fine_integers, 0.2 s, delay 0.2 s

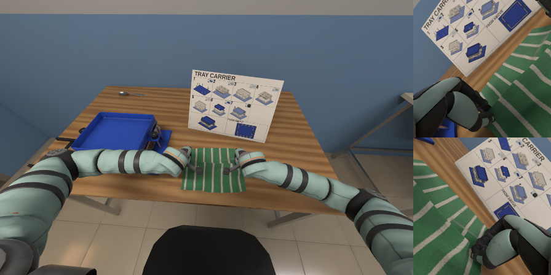R 444 -103 34, 4 0 -100, 100 4 4, 0, tips 11 27 103, 17 32 102, 4 36 104. L 429 109 49, 2 0 -100, -100 1 -2, 0, tips 13 -25 104, 17 -37 104, 6 -37 105. Base. Head 4 44. Camera 140 6 582, 62 5 -78, 7 -100 -1
44415,-10261,3392,21625,22411,356,0,1134,2724,10340,1681,3248,10164,420,3636,10437,42885,10927,4867,-21980,22201,-251,0,1293,-2519,10402,1731,-3693,10360,590,-3686,10531,0,0,0,705,7692

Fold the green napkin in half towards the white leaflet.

44457,-10238,4732,21613,22403,340,0,1402,4203,9764,1585,2731,9904,424,3201,10174,42830,10938,4860,-21981,22201,-253,0,1488,-4214,9855,1577,-2575,9755,423,-3147,10228,-8,1,-1,676,7687
